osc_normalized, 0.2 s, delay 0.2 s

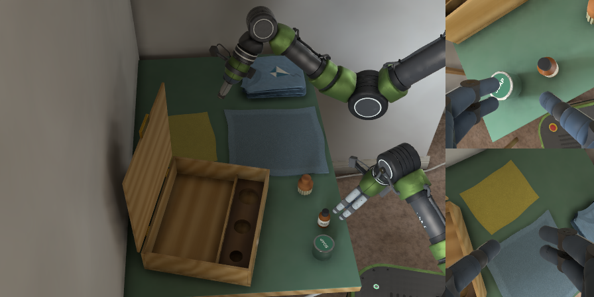R 702 -227 279, 33 -29 -90, -23 -95 22, 41, tips 0 -30 146, 12 29 147, -12 29 147. L 345 11 122, 53 22 -82, -34 -83 -44, 42, tips 0 30 144, 12 -30 146, -12 -30 146. Base. Camera 469 928 1349, 14 -65 -75, -98 -19 -1

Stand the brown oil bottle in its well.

[-0.131, -0.233, -0.130, 0.131, 0.054, -0.301, 0.34, 0.000, 0.000, 0.000, 0.000, 0.000, 0.000, 0.000, 0.000, 0.000, 0.051, -0.041, -0.029, -0.102, 0.153, 0.052, 0.28, 0.000, 0.000, 0.000, 0.000, 0.000, 0.000, 0.000, 0.000, 0.000, 0.000, 0.000, 0.000]
